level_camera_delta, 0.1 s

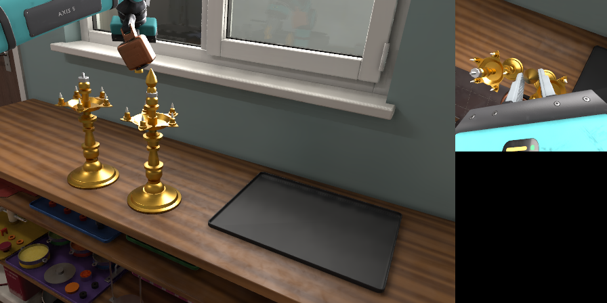R -234 230 1053, -2 92 40, 100 0 7, 29. Base. Camera 622, 2 42 91, 100 -6 0

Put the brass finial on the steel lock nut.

R429491510501501501471 B500500500
